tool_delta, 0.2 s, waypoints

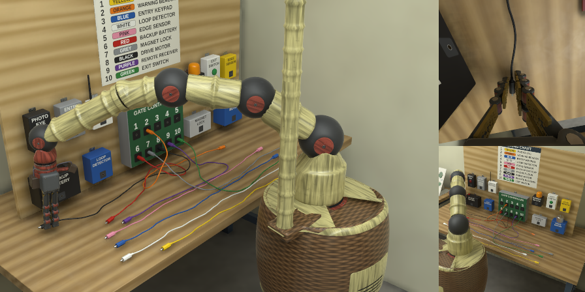R -529 931 1410, -6 100 -4, 58 1 -81, 13. Base. Camera 1733, 0 43 90, 100 0 0

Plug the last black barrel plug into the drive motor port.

R587510445500500511487 B499500500
